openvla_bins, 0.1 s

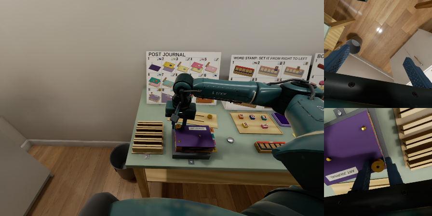R 71 78 587, 0 74 68, -99 -9 10, 30. L -414 52 132, 0 74 67, -93 25 -28, 110. Base. Head -22 42. Camera 541, 0 -74 -67

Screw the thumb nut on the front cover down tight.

128 128 128 128 99 103 71 128 128 128 128 128 128 255 128 128 128 128 128
